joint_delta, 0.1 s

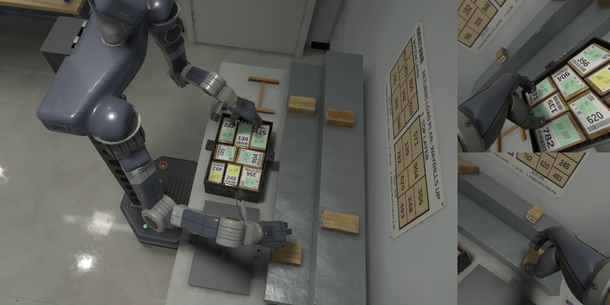R joints 47 33 -24 92 44 -87 -17, 530 -314 220, 6 24 -97, 98 17 10, 34, tips 15 22 125, 24 72 126, 7 71 125, -10 40 66, -21 39 59. L joints 53 11 -91 124 -13 -94 34, 383 81 172, 1 3 -100, -100 3 -1, 65, tips 15 -6 124, 24 -87 125, 6 -87 125, -10 -40 66, -21 -39 59. Torso joints 652. Base. Camera 448 -649 1312, -8 47 -88, 98 18 0

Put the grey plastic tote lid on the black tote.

R478507473475398538538499t500500500i500499500m500499500r500500500l500500500 L500500500500500500500501t500500500i500501500m500500500r500500500l500500499 B500500500
